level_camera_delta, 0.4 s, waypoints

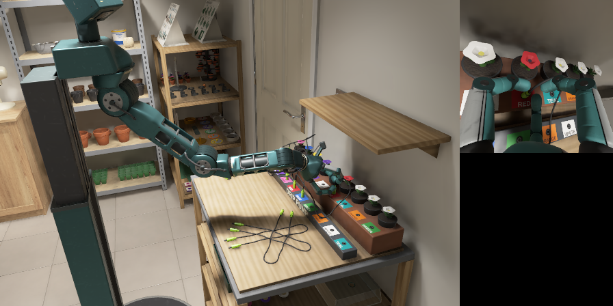R 347 684 1143, 82 57 -12, -13 -2 -99, 19, tips 0 -20 137, 14 8 136, -16 9 136. Base. Camera 808, -2 43 90, 100 5 0

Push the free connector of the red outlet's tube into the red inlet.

R498504500500500501509t500499499i508505500m498502500
